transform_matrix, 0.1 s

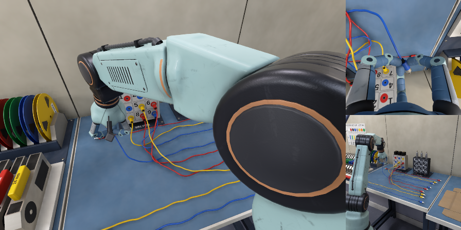R 517 247 105, 27 12 -96, 49 84 24, 9, tips 0 -12 130, 11 10 133, -10 -2 130. Base. Head -18 38. Camera 76 183 488, 75 -24 -62, -31 -95 0
matrix: -0.827 0.494 0.267 0.517 0.537 0.835 0.118 0.247 -0.164 0.241 -0.957 0.105; gripper: 0.009; thumb: 0.000 -0.012 0.130; index: 0.011 0.010 0.133; middle: -0.010 -0.002 0.130
base: 0.000 0.000 0.000
head: -0.313 0.664

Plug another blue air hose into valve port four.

matrix: -0.662 0.667 0.342 0.531 0.729 0.678 0.089 0.226 -0.173 0.308 -0.936 0.109; gripper: 0.000; thumb: 0.000 -0.010 0.128; index: 0.002 0.003 0.126; middle: -0.003 0.001 0.128
